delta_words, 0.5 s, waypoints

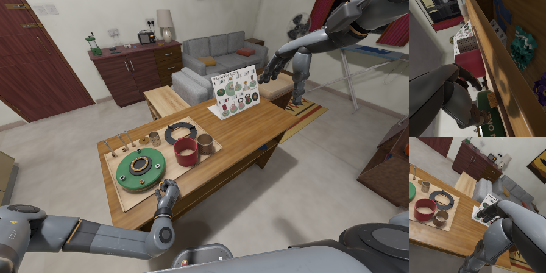R 195 173 336, 0 100 0, -36 0 93, 96, tips 17 -13 122, 29 106 123, 6 107 125, -18 107 121. L -190 610 262, -65 37 67, -66 16 -73, 28, tips 17 -16 123, 26 -77 125, 6 -44 75, -13 -40 67. Camera 659, 0 73 68, 100 0 0

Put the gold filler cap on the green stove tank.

R right 0 L left 10 down 20 away 12 tipaway 0 close 2t500499501i500501501m500500501r500500501
